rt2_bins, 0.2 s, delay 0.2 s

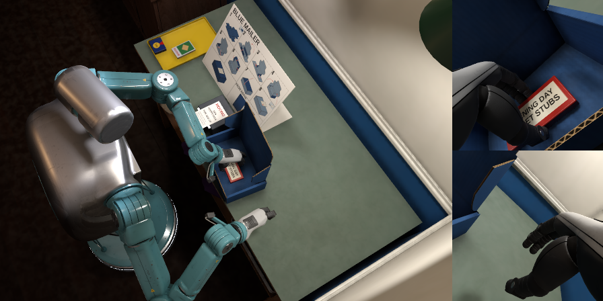R 439 -417 142, 27 1 -96, 96 1 27, 56, tips 15 12 125, 21 82 126, 4 82 126. L 480 -169 20, 0 -1 -100, -99 13 0, 50, tips 15 -14 125, 22 -79 126, 4 -79 125. Base. Camera 198 -603 1407, 20 33 -92, 87 -49 1

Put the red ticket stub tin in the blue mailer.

0 128 128 128 128 128 128 107 128 128 128 128 128 128 128 128 128 128 128 128 128 128 128 113 127 143 130 128 118 129 128 121 129 128 128 128
